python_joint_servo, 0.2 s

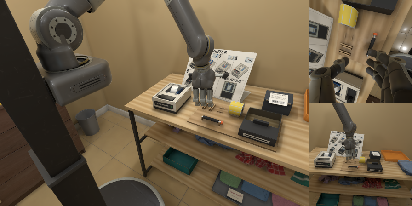R joints 4 53 -33 115 81 37 45, 544 -250 137, 27 1 -96, -92 -30 -26, 50, tips 0 -46 176, 30 30 178, 0 28 178, -30 29 178. Torso joints 923. Base. Camera -122 -580 572, 59 62 -52, 67 -73 -11
arm.servo_j([0.072, 0.924, -0.569, 2.007, 1.422, 0.641, 0.787])
arm.gripper.move(0.050)
arm.move_thumb(0.000, -0.046, 0.176)
arm.move_index(0.030, 0.030, 0.178)
arm.move_middle(0.000, 0.028, 0.178)
arm.move_ring(-0.030, 0.029, 0.178)
torso.move(0.923)
base.move(0.000, 0.000, 0.000)

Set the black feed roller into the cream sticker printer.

arm.servo_j([0.127, 0.971, -0.575, 1.973, 1.422, 0.690, 0.899])
arm.gripper.move(0.038)
arm.move_thumb(0.000, -0.034, 0.176)
arm.move_index(0.030, 0.026, 0.178)
arm.move_middle(0.000, 0.026, 0.178)
arm.move_ring(-0.030, 0.026, 0.178)
